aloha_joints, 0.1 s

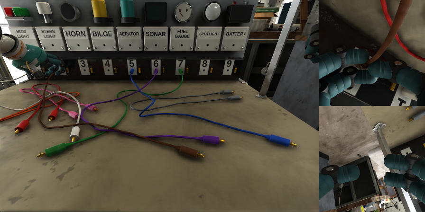R joints 32 92 -12 132 51 -62 -6, 504 -344 131, 67 0 -74, 28 93 25, 26, tips 0 -22 130, 12 21 131, -12 21 131. L joints 55 55 -22 78 41 -49 -32, 723 385 40, 76 -1 -65, -35 83 -43, 0, tips 0 5 125, 12 -11 130, -12 -1 126. Torso joints 416. Base. Head 0 29. Camera 191 0 194, 88 0 -48, 0 -100 0
[0.963, 0.953, -0.387, 1.361, 0.718, -0.853, -0.566, 0.00, 0.000, 0.005, 0.125, 0.012, -0.011, 0.130, -0.012, -0.001, 0.126, 0.550, 1.598, -0.216, 2.306, 0.890, -1.087, -0.111, 0.21, 0.000, -0.022, 0.130, 0.012, 0.021, 0.131, -0.012, 0.021, 0.131, 0.416, 0.000, 0.000, 0.000, -0.001, 0.499]

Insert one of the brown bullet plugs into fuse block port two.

[1.002, 0.934, -0.399, 1.305, 0.728, -0.840, -0.595, 0.00, 0.000, -0.005, 0.119, 0.012, 0.003, 0.122, -0.012, 0.004, 0.123, 0.556, 1.593, -0.222, 2.301, 0.890, -1.089, -0.115, 0.20, 0.000, -0.022, 0.130, 0.012, 0.021, 0.131, -0.012, 0.021, 0.131, 0.416, 0.000, 0.000, 0.000, -0.001, 0.499]
